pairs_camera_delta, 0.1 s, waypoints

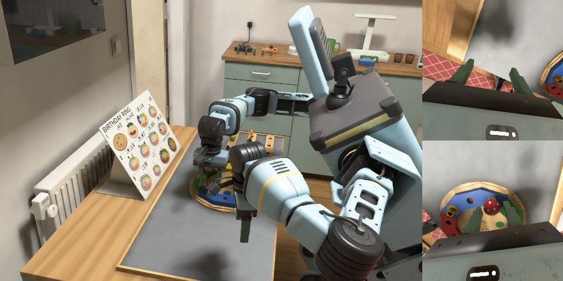R -3 144 1250, -3 89 45, -98 -12 18, 47. L 82 226 958, -3 90 44, -5 -45 89, 80. Base. Camera 781, 3 -89 -45

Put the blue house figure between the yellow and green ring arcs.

R: position x=+3 y=-19 z=-8 rotation rx=-0.3 ry=-0.8 rz=+0.1 | L: position x=+0 y=+0 z=+1 | base forward=+0 left=+0 turn_left=+0.0
